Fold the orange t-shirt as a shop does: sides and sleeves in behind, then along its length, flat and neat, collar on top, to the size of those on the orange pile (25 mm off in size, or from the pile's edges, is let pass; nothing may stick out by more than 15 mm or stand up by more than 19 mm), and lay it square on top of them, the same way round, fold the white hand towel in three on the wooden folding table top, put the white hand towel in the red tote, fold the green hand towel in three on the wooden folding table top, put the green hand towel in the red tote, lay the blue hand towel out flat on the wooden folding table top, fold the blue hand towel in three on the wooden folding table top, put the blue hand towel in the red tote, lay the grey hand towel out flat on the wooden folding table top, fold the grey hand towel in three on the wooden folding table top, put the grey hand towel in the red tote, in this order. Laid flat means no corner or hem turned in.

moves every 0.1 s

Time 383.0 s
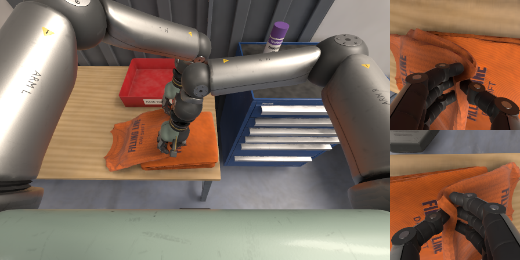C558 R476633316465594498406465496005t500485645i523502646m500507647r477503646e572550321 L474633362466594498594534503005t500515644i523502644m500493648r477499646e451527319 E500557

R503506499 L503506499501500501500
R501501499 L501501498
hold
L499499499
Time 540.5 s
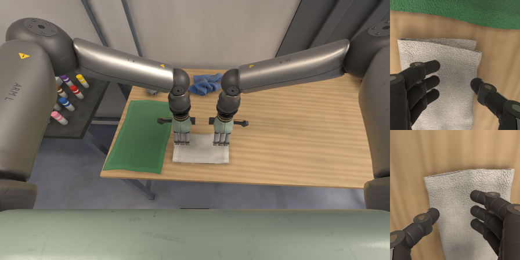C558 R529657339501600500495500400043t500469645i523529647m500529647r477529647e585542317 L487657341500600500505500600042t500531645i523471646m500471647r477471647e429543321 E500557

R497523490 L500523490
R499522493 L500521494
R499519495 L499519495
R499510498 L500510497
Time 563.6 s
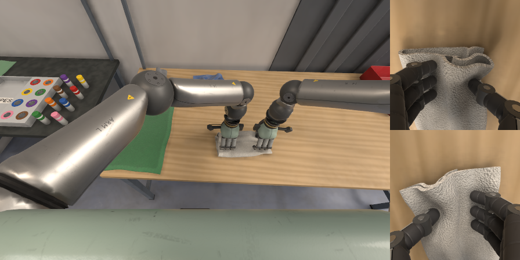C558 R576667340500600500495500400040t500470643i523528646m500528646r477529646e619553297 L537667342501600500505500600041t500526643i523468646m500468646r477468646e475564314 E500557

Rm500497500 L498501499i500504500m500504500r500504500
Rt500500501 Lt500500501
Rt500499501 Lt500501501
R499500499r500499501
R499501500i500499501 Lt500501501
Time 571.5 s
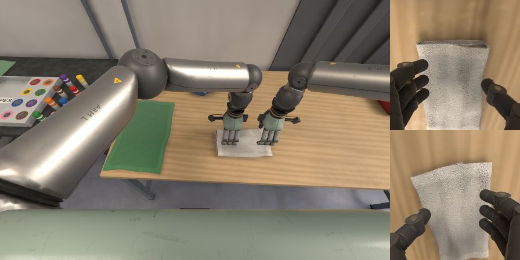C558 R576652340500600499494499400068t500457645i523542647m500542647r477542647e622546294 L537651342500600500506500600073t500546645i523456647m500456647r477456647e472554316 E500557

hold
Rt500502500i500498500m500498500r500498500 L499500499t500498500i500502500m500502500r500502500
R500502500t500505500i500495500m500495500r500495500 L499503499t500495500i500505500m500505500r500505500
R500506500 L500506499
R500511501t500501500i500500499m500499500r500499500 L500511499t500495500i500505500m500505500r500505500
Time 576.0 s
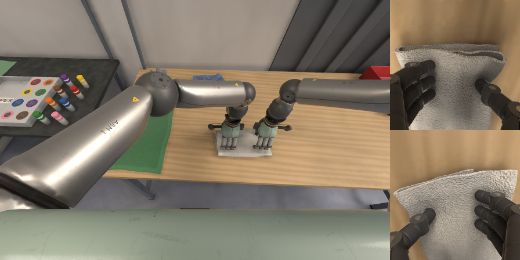C558 R577668342500600500495500400053t500464645i523534646m500534647r477534646e618554298 L538668343500600500505500600053t500536645i523466647m500466647r477466647e478564313 E500557

Rt500505500i500495500m500495500r500495500 Lt500495500i500505500m500505500r500505500
R500502499t500505500i500495500m500495500r500495500 Lt500495500i500505500m500505500r500505500
Rt500505500i500495500m500495500 Lt500495500i500505500m500505500r500505500
R500502499t500505500i500495500m500495500r500495500 L499503499t500495500i500505500m500505500r500505500
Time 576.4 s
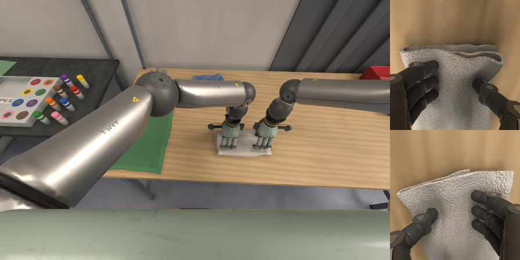C558 R577668342500600500495500400045t500468645i523530646m500530647r477530646e619554298 L538668343500600500505500600045t500533645i523470647m500471647r477470647e478564313 E500557

Rt500505500i500495500m500495500r500495500 Lt500495500i500505500m500505500r500505500
Rt500506500i500495500m500495500 Lt500495500i500505500m500505500r500505500
Rt500506500i500495500m500495500r500495500 Lt500495500i500505500m500505500r500505500
R500503499t500506500i500495500m500495500 Lt500495500i500505500m500505500r500505500
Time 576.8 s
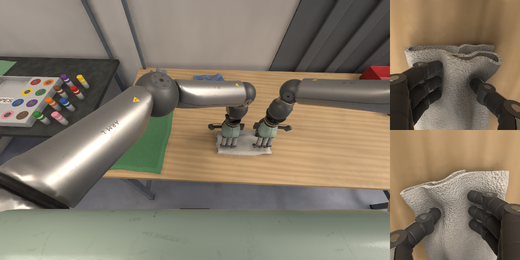C558 R577668342500600500495500400036t500472645i523525646m500526647r477526646e619554298 L538668343500600500505500600037t500530645i523475646m500475647r477475647e478564313 E500557

Rt500506500i500495500m500495500r500496500 Lt500494500i500505500m500505500r500505500
Rt500506499i500495500m500495500r500496500 Li500505500m500505500r500506500
R500502499t500506499i500495500m500495500r500496500 Lt500494500i500505500m500505500r500506500
Rt500506499i500495500m500495500r500496500 Lt500494500i500505500m500505500r500506500
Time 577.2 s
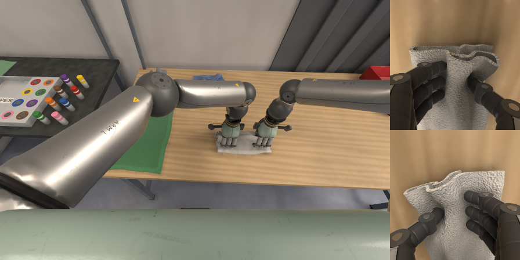C558 R577668342500600500495500400028t500476645i523520647m500521647r477522646e619554298 L538668343500600500505500600029t500526645i523480646m500480647r477480647e478564313 E500557

Ri500495500m500495500r500496500 Lt500499499i500505500m500506499r500506499
Rt500505500i500495500m500494500r500496500 Li500505500m500506499r500506499
Rt500501500i500495500m500494500r500496501 Li500505500m500506499r500506499
R500503499i500494500m500494500r500496501 L498502499i500505500r500506500
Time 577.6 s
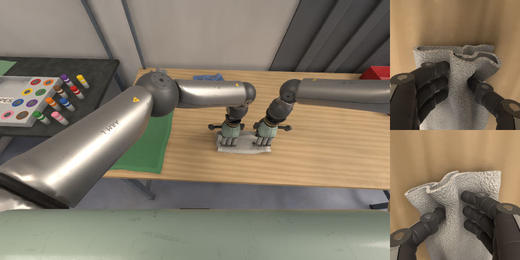C558 R577668342500600500495500400023t500477645i523516647m500518647r477518647e619554298 L538668343500600500505500600026t500527645i523484647m500483647r477484647e478564313 E500557

R500503499t500500499i500494499m500493499r500495500 Lt500499500i500505500m500505500
Ri500494499m500493499r500494499 L498503500t500499500i500506500m500505500r500506500
Ri500494499m500493499r500494499 Li500506500m500506500r500507499
R500502500t500501500m500493499r500494500 Lt500499500i500506499m500507499r500507499
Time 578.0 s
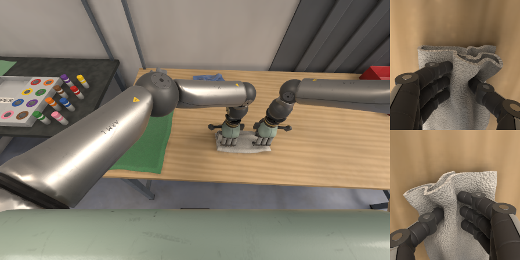C558 R577668342500600500495500400021t500476645i523512647m500514647r477514647e619554298 L538668343500600500505500600024t500528645i523488647m500486647r477488648e478564313 E500557

R500502500t500501500i500495500m500493499r500495500 Lt500499500i500507499m500507499r500507499
Ri500495500m500498499r500494500 Li500507499m500507499r500507499
Rt500501500i500494500r500494500 Lm500507499r500507499
Ri500494499r500493499 Li500506499m500507499r500507499
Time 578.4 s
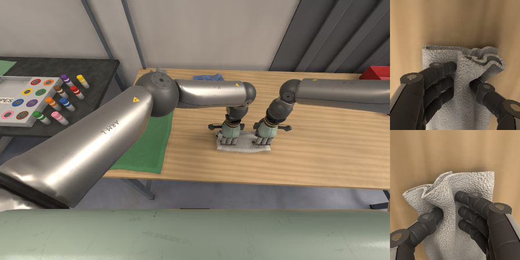C558 R577668342500600500496500400020t500475645i523509647m500512647r477511647e619554298 L538668343500600500505500600021t500529645i523493647m500491647r477492647e478564313 E500557

Ri500493499r500493499 Li500506499m500507499r500507499
Ri500493499r500497499 Lt500498499m500507499
Ri500495499 Lt500496499i500502499m500503499r500503499
Rt500508498i500495498m500497499r500495498 L497503501t500489497i500504498m500505497r500505497
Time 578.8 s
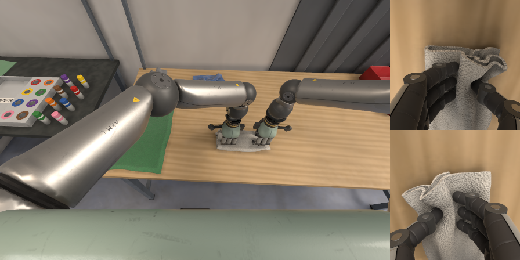C558 R577668342500600500496500400020t500474645i523506648m500511646r477508648e619554298 L538668343500600500505500600018t500531645i523496647m500495648r477496648e478564313 E500557

Rt500513496i500493496m500494498r500491497 Lt500483496i500507497m500507496r500508496
Rt500517494i500491495m500492497r500489496 Lt500482495i500508497m500509496r500509496
hold
Li500507497
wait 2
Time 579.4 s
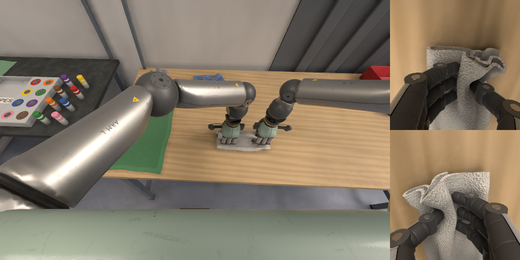C558 R577668342500600500496500400016t500477644i523504646m500510646r477505647e619554298 L538668343500600500505500600015t500528645i523498646m500496646r477498646e478564313 E500557

hold
hold
R501503499
hold
hold
hold
L497504499
hold
L497503499
hold
hold
hold
hold
R500502499
hold
hold
R501503499
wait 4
R500502499
hold
hold
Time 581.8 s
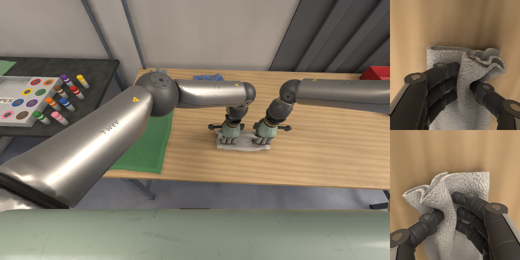C558 R577668342500600500496500400015t500477644i523504646m500510646r477505647e619554298 L538668343500600500505500600014t500528645i523498646m500496646r477498646e478564313 E500557

R501503499
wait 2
R500500499 L497500499
R500497499 L497497499
R500493499 L498494500
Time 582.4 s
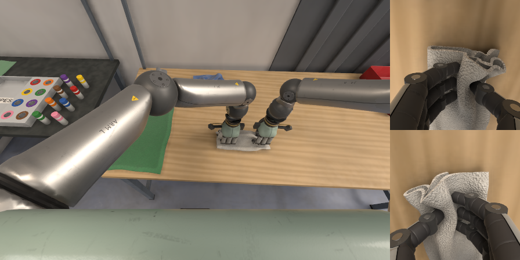C558 R577667342500600500496500400015t500477644i523504646m500510646r477504646e619553297 L538667343500600500505500600014t500528645i523498646m500496646r477498646e477564313 E500557

R500490499 L498490500
R500487498 L498488499t500484495
R500486498500501499500 L498487498
R499486499 L498487498
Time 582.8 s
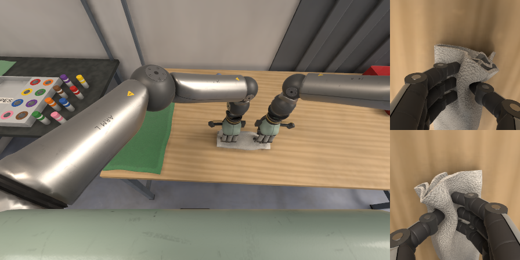C558 R577662342500600500495500400015t500478644i523504646m500510646r477504646e620551296 L538662342500600500505500600014t500527645i523498646m500496646r477499646e476561314 E500557

R499487499 L498487499
R499488499 L499487500
R499488499 L499488499
R499490499 L498491498
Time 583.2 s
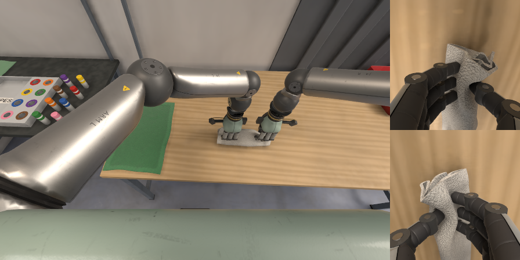C558 R577658341500600500495500400015t500478644i523504646m500510646r477504646e621549295 L538657343500600500505500600014t500527645i523498646m500496646r477499646e475558315 E500557

R499492499 L498493499
L499496499
L499498499
hold
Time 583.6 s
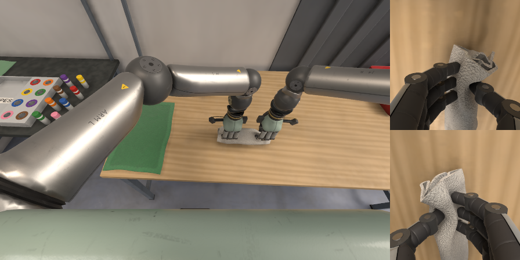C558 R577656341500600500495500400015t500478644i523504646m500510646r477504646e621548295 L538656343500600500505500600014t500527645i523498646m500496646r477499646e475557315 E500557

hold
hold
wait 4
R499492500 L499493499
R499485500 L499485499
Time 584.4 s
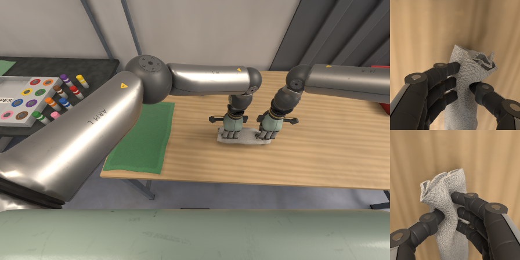C558 R577654342500600500495500400015t500478644i523504646m500510646r477504646e621548295 L538654343500600500505500600014t500527645i523498646m500496646r477499646e474556315 E500557

R499477500 L499477500
R499472500t500514495 L498472501e501476501
R500468501 L499468501
R499468501e499485499 L499468501
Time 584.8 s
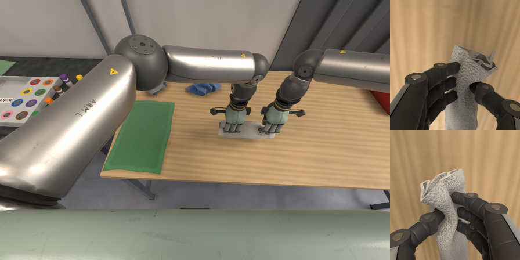C558 R577642342500600500495500400014t500478644i523504646m500510646r477504646e622543293 L538642344500600500505500600014t500527645i523498646m500496646r477499646e473547316 E500557

R499469501e499484499 L499469500e501477498
R498469501e497480499 L498469501e503474497
R499469501e496478499 L498469501e503475496
R499469501e496480499 L498470501e503476495
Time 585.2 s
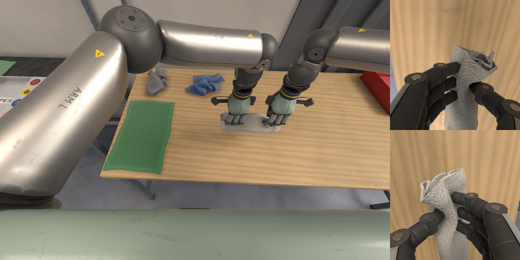C558 R577630343500600500495500400014t500478644i523504646m500510646r477504646e622534292 L538630344500600500505500600014t500527645i523498646m500496646r477499646e473536315 E500557

R499469501e496478498 L499470500e503478494
R499470501e495479498 L499470500500501500500e504478493
R499475501e496485499 L499475500e504480493
R499482500 L499482500e504485494
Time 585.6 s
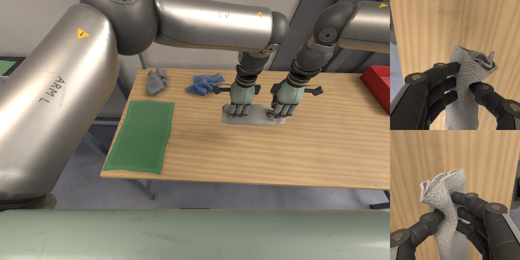C558 R577617344501600500494500400014t500478644i523504646m500510646r477504646e621526290 L538617345500600500506500600014t500527645i523498646m500496646r477499646e473526313 E500557

R499491500 L499491500e503495497
R499497499
hold
hold
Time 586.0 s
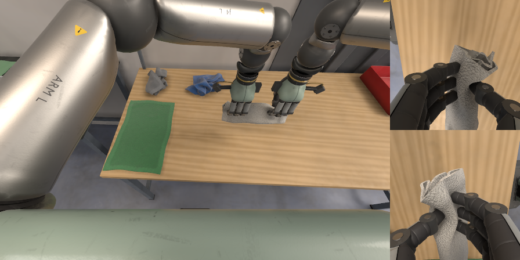C558 R577616344501600500494500400014t500478644i523504646m500510646r477504646e621524290 L538616345500600500506500600014t500527645i523498646m500496646r477499646e473524312 E500557

hold
hold
L498499498
L498499498
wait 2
B500499500
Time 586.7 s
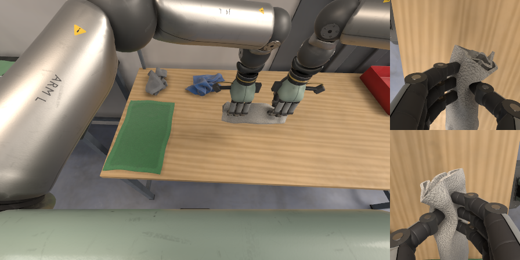C558 R577616344501600500495500400014t500478644i523504646m500510646r477504646e621524290 L538616345500600500506500600014t500527645i523498646m500496646r477499646e473524312 E500557

B500497500
L499499498 B501494500
R500499499 B501490500
B502487499
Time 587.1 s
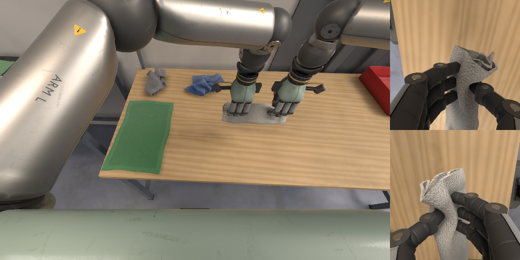C558 R577616344501600500495500400014t500478644i523504646m500510646r477504646e622525290 L538616345500600500506500600014t500527645i523498646m500496646r477499646e475524312 E500557

B502483499
B502480500
B502477500
B503474499
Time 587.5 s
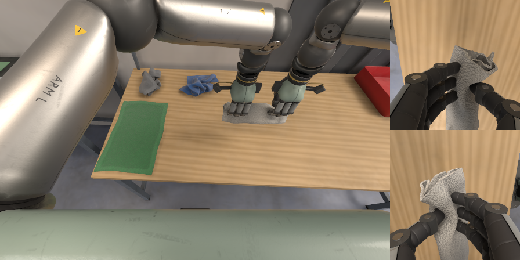C558 R577616344501600500494500400014t500478644i523504646m500510646r477504646e621525290 L538616345500600500506500600014t500527645i523498646m500496646r477499646e474524312 E500557

B503472499
B504469499
B504466499
B504462499
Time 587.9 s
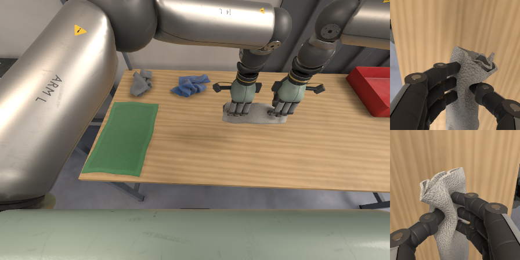C558 R577616344501600500495500400014t500478644i523504646m500510646r477504646e621525290 L538616345500600500506500600014t500527645i523498646m500496646r477499646e474524312 E500557

B504459499
R500499498500500501500 B505457499
R500499499 B505455499
B505452499
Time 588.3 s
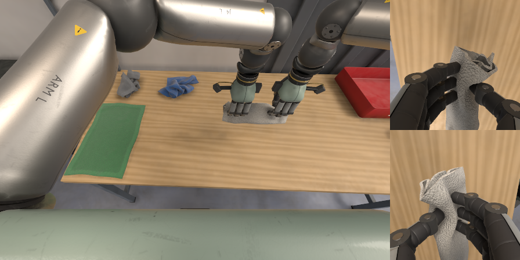C558 R577616344500600500495500400014t500478644i523504646m500510646r477504646e621525289 L538616345500600500506500600014t500527645i523498646m500496646r477499646e473524312 E500557

B506449499
B506448499
B506446498
B506444498
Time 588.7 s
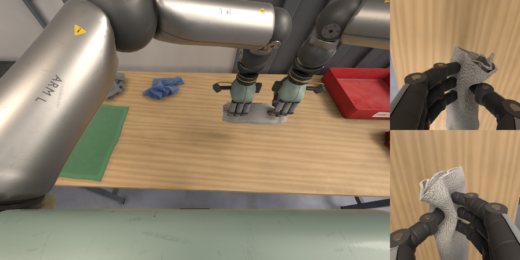C558 R577616344500600500495500400014t500478644i523504646m500510646r477504646e622525289 L538616345500600500506500600014t500527645i523498646m500496646r477499646e474524312 E500557

B506442499
B506441499
B507439498
B507439498
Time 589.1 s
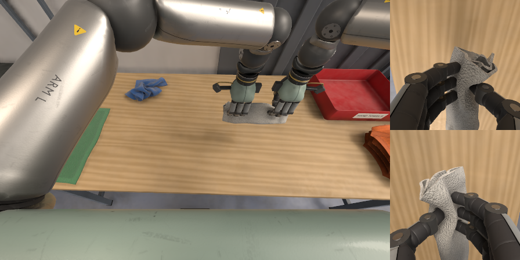C558 R577616344500600500495500400014t500478644i523504646m500510646r477504646e621525290 L538616345500600500506500600014t500527645i523498646m500496646r477499646e473524312 E500557

B507436498
B507435499
B507435498
B507435498
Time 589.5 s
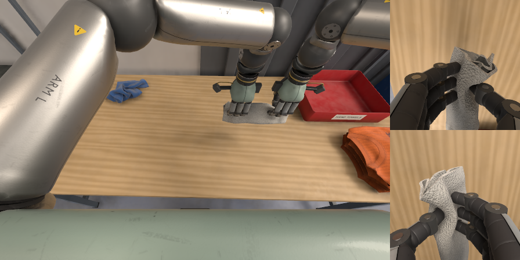C558 R577616344500600500495500400014t500478644i523504646m500510646r477504646e621525289 L538616345500600500506500600014t500527645i523498646m500496646r477499646e473524312 E500557

B507434498
B508433499
B508433498
B507433498
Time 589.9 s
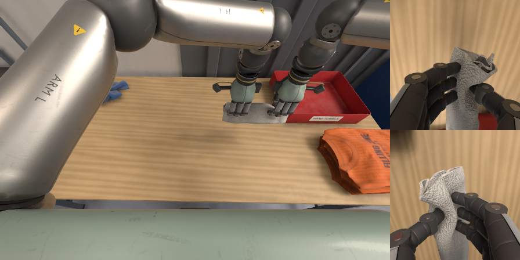C558 R577616344500600500495500400014t500478644i523504646m500510646r477504646e621525290 L538616345500600500506500600014t500527645i523498646m500496646r477499646e473524312 E500557

B507433498
B507434499
B507434499
B507435498
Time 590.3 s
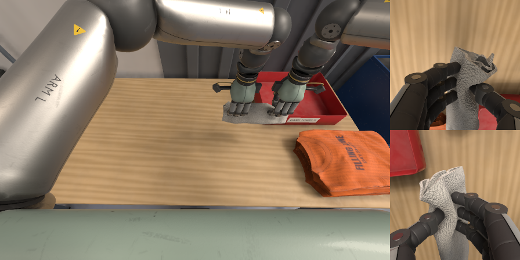C558 R577616344500600500495500400014t500478644i523504646m500510646r477504646e621525290 L538616345500600500506500600014t500527645i523498646m500496646r477499646e473524312 E500557

B507436498
B507437498
B507438499
B507439499
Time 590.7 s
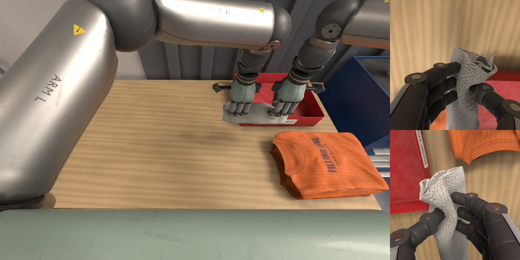C558 R577616344500600500495500400014t500478644i523504646m500510646r477504646e621525290 L538616345500600500506500600014t500527645i523498646m500496646r477499646e473524312 E500557

Ri500493497 B507441498
B506443498
B506444498
B506446499
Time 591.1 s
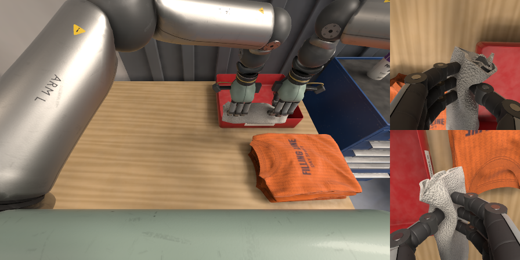C558 R577616344500600500495500400014t500478644i523503646m500510646r477504646e624525290 L538616345500600500506500600014t500527645i523498646m500496646r477499646e476524312 E500557

B506448499
B505451499
B505453499
B505455499
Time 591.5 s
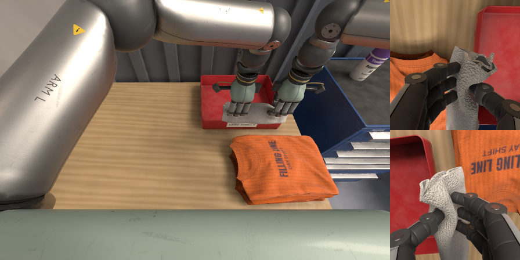C558 R576616344500600500495500400014t500478644i523503646m500510646r477504646e623525290 L538616345500600500506500600014t500527645i523498646m500496646r477499646e475524312 E500557

B505458499
B504461499
R498499499500500499500 B504463499
B504466499
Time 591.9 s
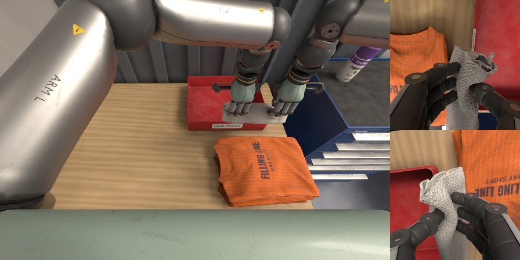C558 R576616344500600500495500400014t500478644i523503646m500510646r477504646e620525290 L538616345500600500506500600014t500527645i523498646m500496646r477499646e473524312 E500557

B504469499
B503472499
B503475499
R498498498 B502478499
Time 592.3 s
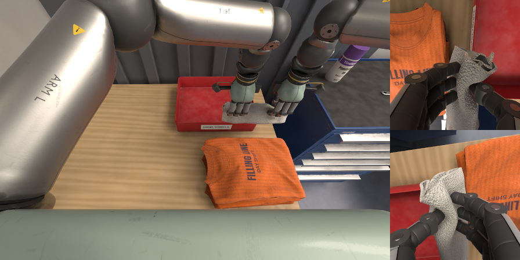C558 R576616344500600500495500400014t500478644i523503646m500510646r477504646e620525290 L538616345500600500506500600014t500527645i523498646m500496646r477499646e473524312 E500557

B502481500
B502484500
B502487500
B501491500
